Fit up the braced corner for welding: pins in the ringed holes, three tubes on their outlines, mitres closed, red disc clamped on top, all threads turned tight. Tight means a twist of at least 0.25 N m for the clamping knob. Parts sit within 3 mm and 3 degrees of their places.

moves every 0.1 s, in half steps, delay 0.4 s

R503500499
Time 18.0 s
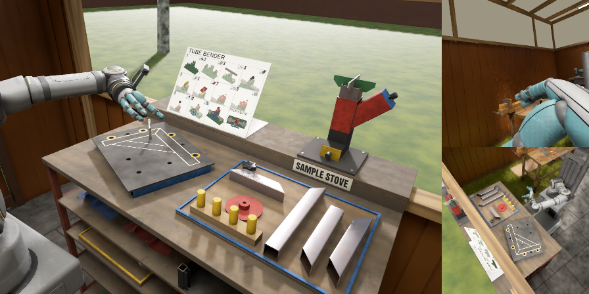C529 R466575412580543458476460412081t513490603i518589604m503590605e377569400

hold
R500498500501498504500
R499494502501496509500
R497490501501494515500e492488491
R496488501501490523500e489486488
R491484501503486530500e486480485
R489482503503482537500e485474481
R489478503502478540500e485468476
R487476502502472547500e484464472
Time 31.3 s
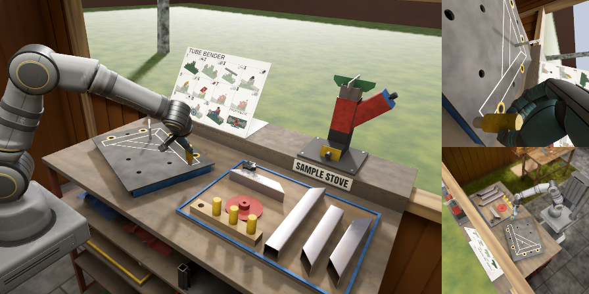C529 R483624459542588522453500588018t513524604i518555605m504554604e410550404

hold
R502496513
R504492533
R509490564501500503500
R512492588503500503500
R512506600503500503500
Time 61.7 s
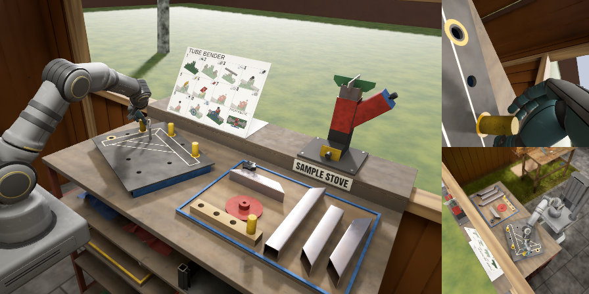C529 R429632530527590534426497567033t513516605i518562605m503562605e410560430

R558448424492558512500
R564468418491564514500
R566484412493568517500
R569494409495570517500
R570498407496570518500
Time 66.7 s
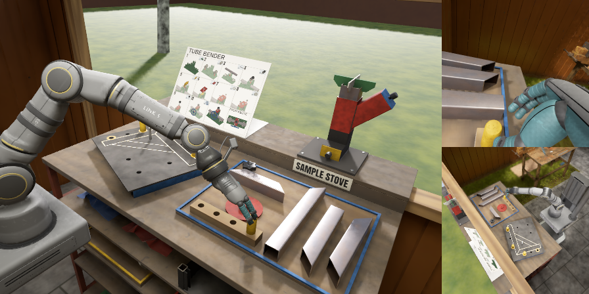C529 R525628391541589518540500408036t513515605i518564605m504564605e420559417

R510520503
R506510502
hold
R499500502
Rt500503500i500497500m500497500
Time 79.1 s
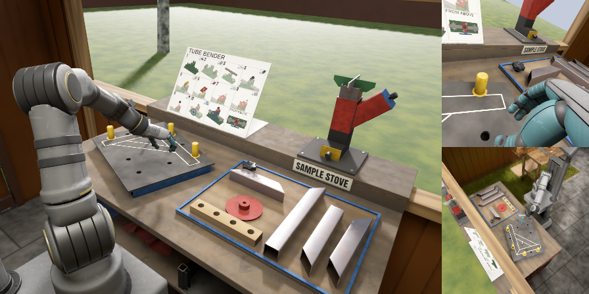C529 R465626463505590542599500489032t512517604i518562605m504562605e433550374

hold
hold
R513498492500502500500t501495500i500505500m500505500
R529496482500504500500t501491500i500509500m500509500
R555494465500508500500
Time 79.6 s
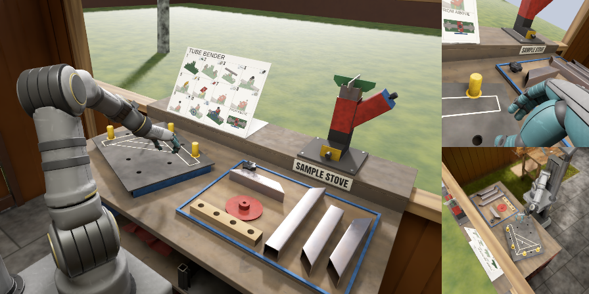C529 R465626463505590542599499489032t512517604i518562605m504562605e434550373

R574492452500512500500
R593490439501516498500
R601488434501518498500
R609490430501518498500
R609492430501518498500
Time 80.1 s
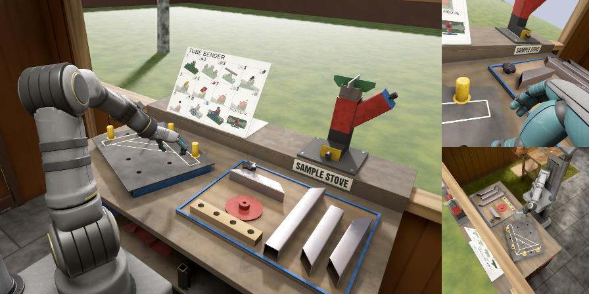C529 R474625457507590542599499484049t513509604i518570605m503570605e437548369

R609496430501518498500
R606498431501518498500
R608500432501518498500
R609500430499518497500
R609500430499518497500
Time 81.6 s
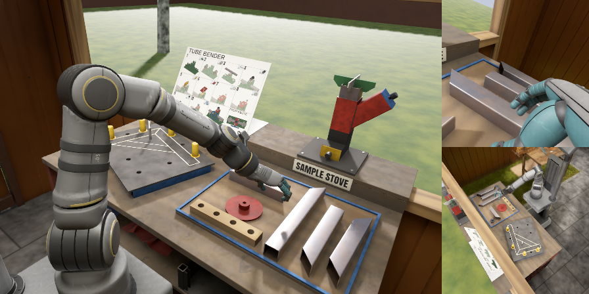C529 R548629408528589536583496444050t513508604i518571605m504571605e453548372

hold
hold
hold
hold
hold
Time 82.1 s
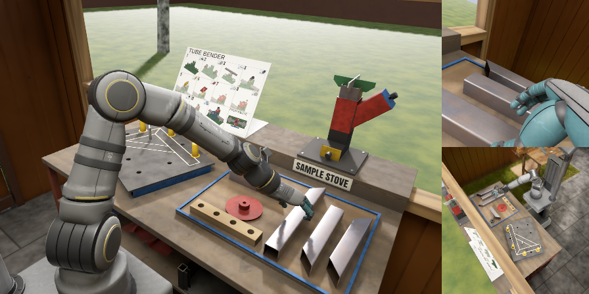C529 R558634402531589534580495441050t513508604i518571605m504571605e458552379

hold
R499498502
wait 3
R504506501
R505514504
R510526509
R513532512
R514538515
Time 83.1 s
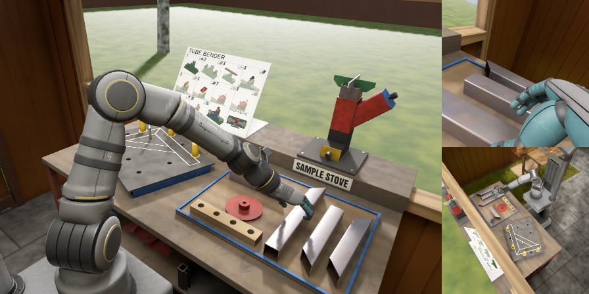C529 R557634402531589534580495441050t513508604i518571605m504571605e458553379

R514538515
R511532512
R508520507
R505510504
hold
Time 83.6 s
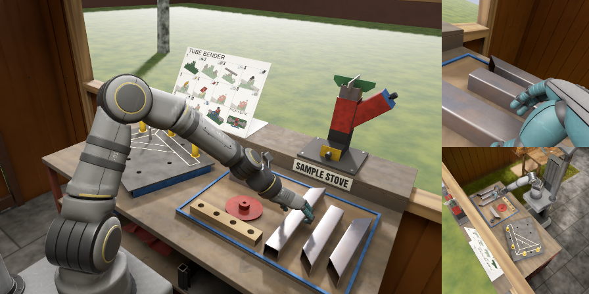C529 R560641405531589534580495441050t513508604i518571605m504571605e461558386

hold
Rt500504500i500497500m500497500
Rt500510500i500491500m500492500
Rt500513500i500488500m500488500
Ri500489500m500489500
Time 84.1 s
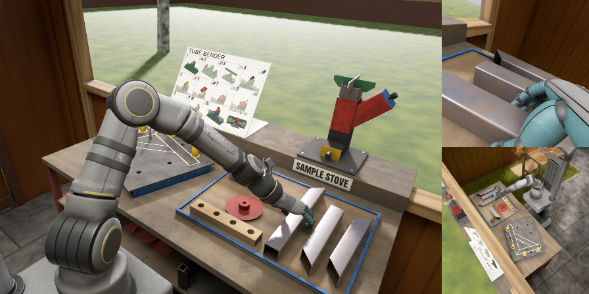C529 R561645406531589534580495441050t513508604i518571605m504571605e462560388

Rt500507499i500496500m500500499
Rt501521494i499489497m500497498
Rt503534488i499481494m500493497
Ri499480494m500491497
Rt503534488i499476493m500487497
R501500498
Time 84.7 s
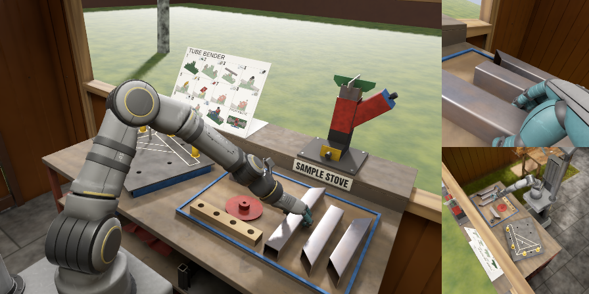C529 R561645406531589534580495441036t513515605i518563606m503564605e462560388

Rt503534487
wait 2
R502490501
R502478501
R502454501
R500432500
R499406497500498500500
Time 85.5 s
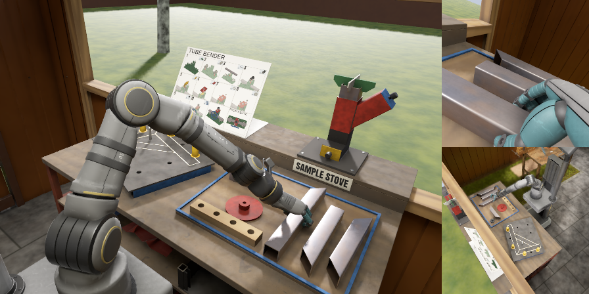C529 R561645406531589534580495441034t513517604i517563605m503563605e462560388

R499390497500496500500
R499378497500494500500
R497376501500492500500
R488392513500482500500
R473414525500472500500
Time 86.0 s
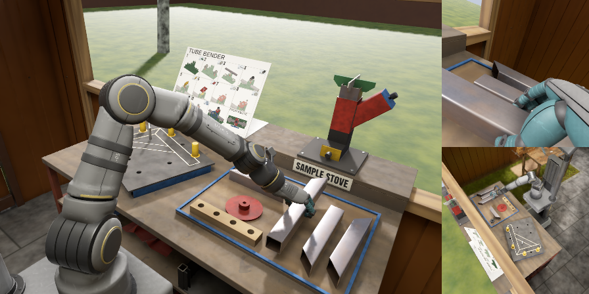C529 R561631406531589534581495441034t511517604i517563605m503563605e461552377

R452448545500460500500
R437476560500450500500
R427492571500444500500
R423496576500444500500
R417498581500446500500
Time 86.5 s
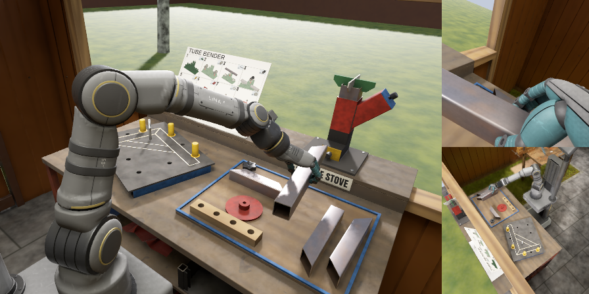C529 R558607409526589538588495453034t511517604i517563605m503563605e456546362

R414498584502448501500t506534487m501487496
R411496587502450501500
R409496588500452500500
R409496588499456502500
R409496588499462502500
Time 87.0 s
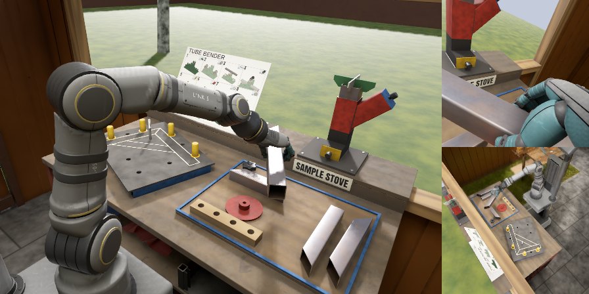C529 R539606427507589545600494495034t511517604i517563605m503563605e453544355

R409496588502466501500
R409496588502470501500
R409494586502474501500
R411494587500476500500
R409494586500480500500
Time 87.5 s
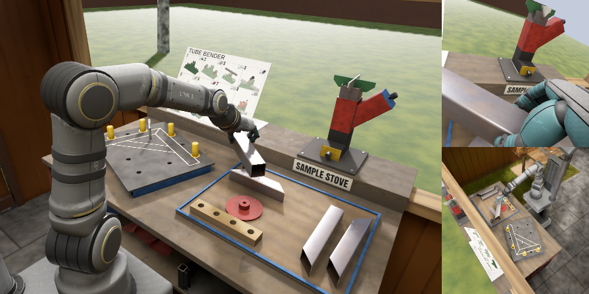C529 R517606449491589544595495531034t512517605i517563605m503563605e452544358

R409496588500484500500
R409496588502486501500
R409494586502488501500
R409494586
R410496585500494500500
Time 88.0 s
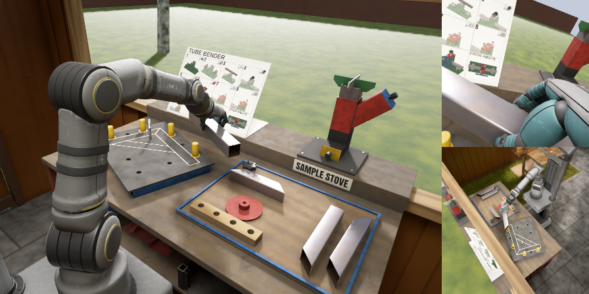C529 R495606470482589541587495549034t512517605i517563605m503563605e451547368

R416504580
R427518569
R449548549502498501500
R472580527
R491604508
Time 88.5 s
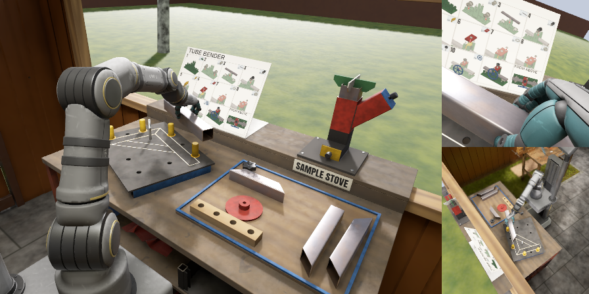C529 R473606491479589540583495556034t513517605i517563605m503563605e446553382

R500608500
R501590496
R503560497
R503528497
hold
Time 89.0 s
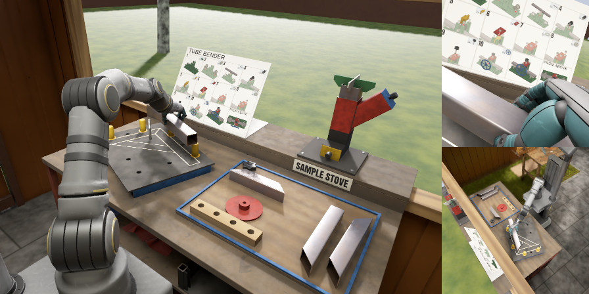C529 R464624501478589540582495556034t513516605i517563605m503563605e441561392

hold
hold
hold
hold
R501492496
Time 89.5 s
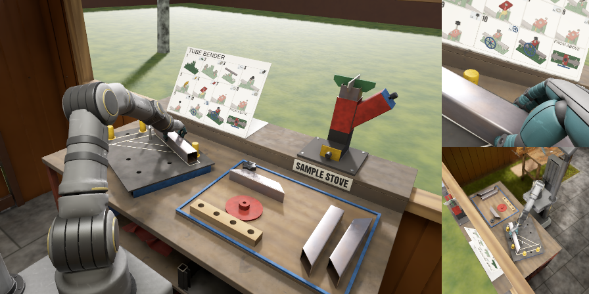C529 R464635501478589540582495557034t513516605i517563605m503563605e440564395

hold
R501492496
hold
hold
R503496499t503535487
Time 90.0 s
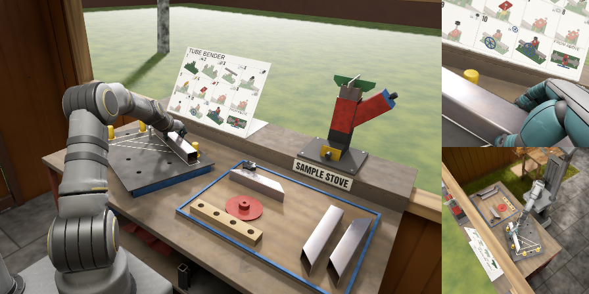C529 R464635500478589540582495556034t513516605i517563605m503563605e440564394

R503498499499498497500
R504504499
R508508502
R509508505
R509506505
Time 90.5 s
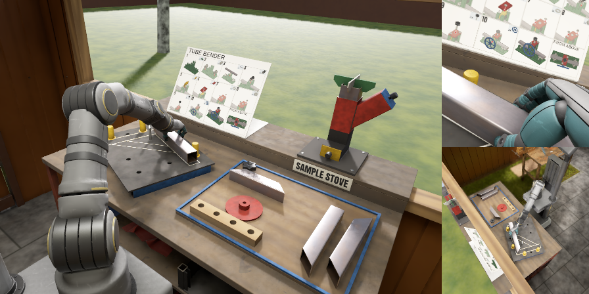C529 R464635500478589540582495557034t512516605i517563605m503563605e440564395

hold
R506496500
R504496499
hold
hold
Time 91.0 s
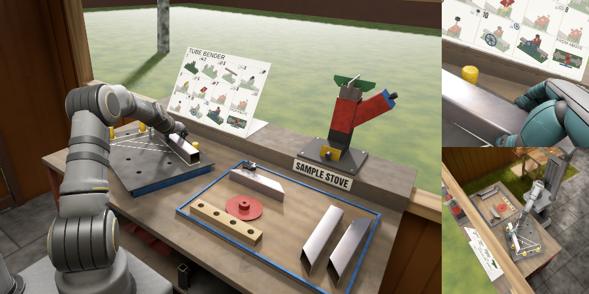C529 R466638502479590539582495557034t512516605i517563605m503563605e440566396

R503498499t503527492i501483496m500491497
Rt501509498i500494499m500497499
Rt500499500i500501500m500501500
Ri499501500m500501500
Rt500499500i500502500m500502500
Rt500499500i500502500m500503500
Rt500495499i500506500m500505500
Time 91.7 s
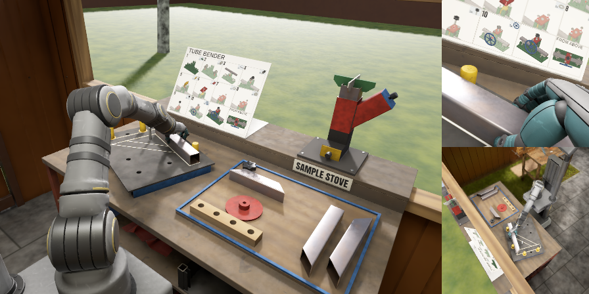C529 R466638502479590539582494557036t512515605i517563605m503564605e441566397

Rt500493500i500506500m501505500
Rt500496500i501503500m501502500
Rt501500500i501499500
hold
Ri500499500
Rt500501500
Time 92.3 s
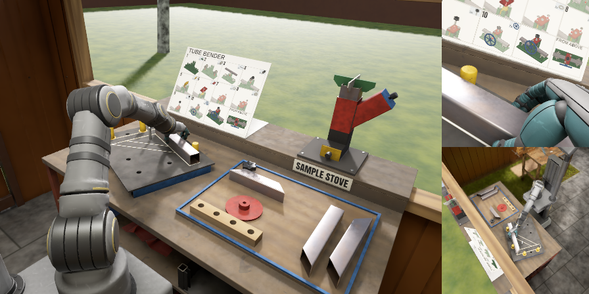C529 R466638502479590539582494557049t512508604i517570605m503569605e440566397

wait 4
R500500500
hold
hold
R503500499
hold
hold
R506488496
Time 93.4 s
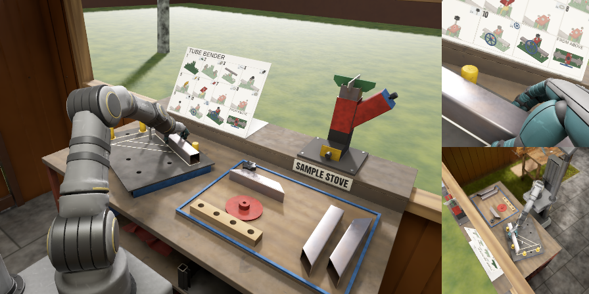C529 R466638502479590539582494557047t513510604i518569605m504569605e440566397

R508474488
R513456479498500499500
R520444471498502499500t500498500i500502500m500502500
R539444456495510496500
R559454441490518493500
R576468428485524489500
R586482421483530488500
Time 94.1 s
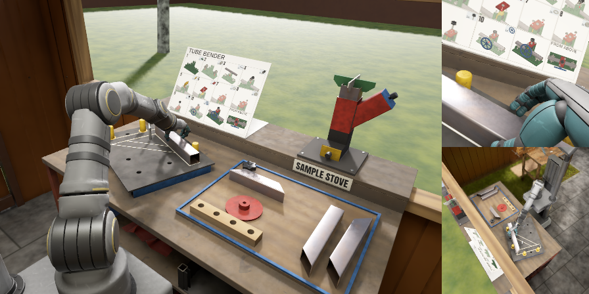C529 R468631499479590539582494557047t513509604i518569605m504569605e442562393

R592490416481532488500
R595496415479534487500
R596498415478534489500
R594500417478534489500
R594498417478534491500
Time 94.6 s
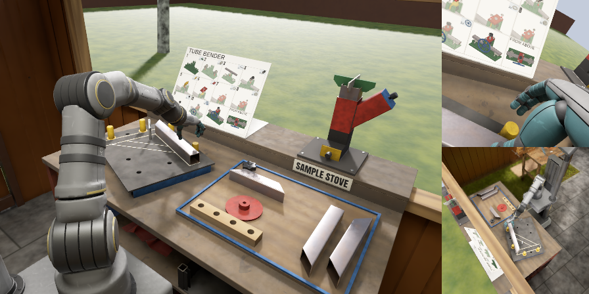C529 R485625482493595531591493541050t513508604i518571605m504571605e441555385

R594498417477534493500
R596500417477534495500
R596500415477534495500
R596500417477534495500
R596498417476534496500
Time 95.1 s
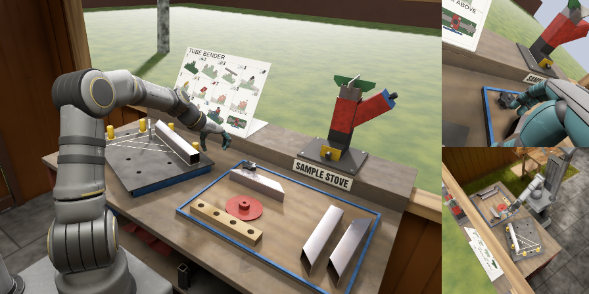C529 R508624461507599514598491516050t513508604i518571605m504571605e443554383

R596500417475534498500
R596500417477534499500
R598500418477534499500
R598500416477534501500
R598502416476534503500
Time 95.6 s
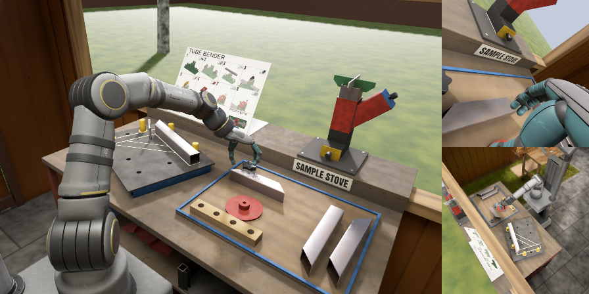C529 R530624440511599491599488490050t513508604i518571605m504571605e449557388

R598504418478534503500
R595514419477534505500
R595526419479534506500
R593536420479532506500
R588542423481530507500
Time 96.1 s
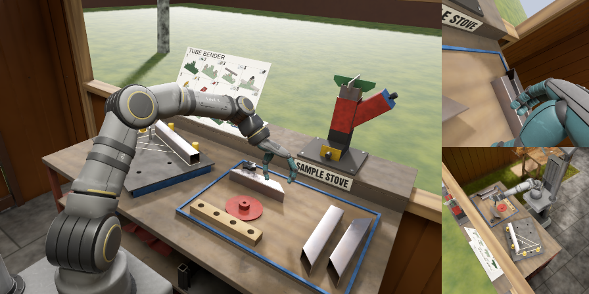C529 R553625420504595471592485465050t513508604i518571605m504571605e464567395

R573538437484524505500
R554530454488518505500
R530514478495510503500
R513506492
hold
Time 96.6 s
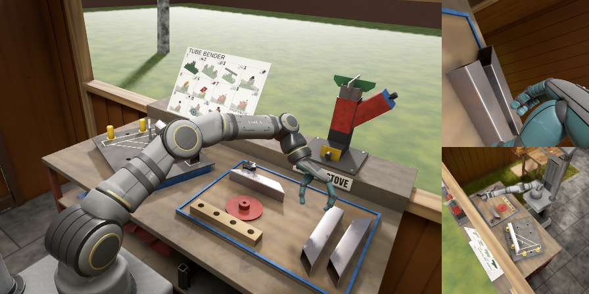C529 R575633400488589455581483444050t513508604i518571605m504571605e488589394

hold
hold
hold
hold
R499498502
hold
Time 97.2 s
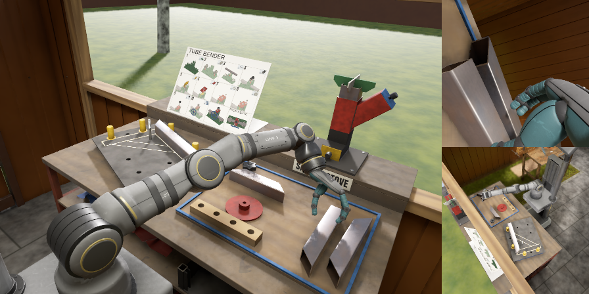C529 R577635398486588455579483442050t513508604i518571605m504571605e496598389

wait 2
R499504497
R496512494
R493522489498500499500
R490532484
R491538482
R492536480
